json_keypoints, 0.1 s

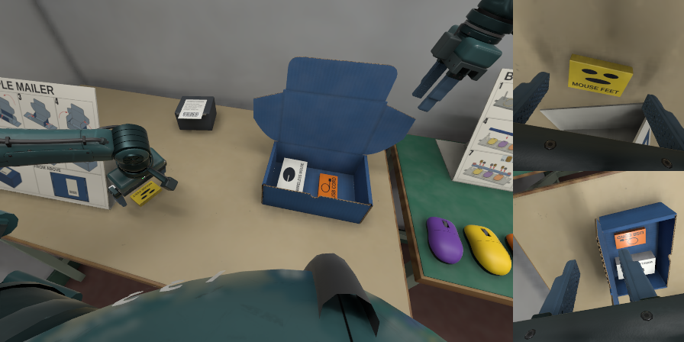R 619 -197 261, -2 21 -98, -100 -4 1, 45. L 376 413 39, 13 37 -92, -93 36 1, 106. Base. Head 16 48. Camera 105 22 514, 64 18 -74, 28 -96 0
{"right": {"points": [621.7, -221.4, 378.0, 651.7, -195.4, 260.2, 586.6, -198.1, 261.0]}, "left": {"points": [360.0, 368.5, 149.7, 317.1, 435.1, 39.8, 434.5, 389.9, 38.6]}, "base": [0.0, 0.0, 0.000], "head": [0.279, 0.840]}

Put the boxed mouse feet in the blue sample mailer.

{"right": {"points": [621.4, -221.7, 378.0, 651.6, -195.7, 260.2, 586.5, -198.4, 260.9]}, "left": {"points": [361.1, 368.9, 130.8, 318.0, 435.1, 20.7, 435.6, 390.5, 19.7]}, "base": [0.0, 0.1, 0.000]}
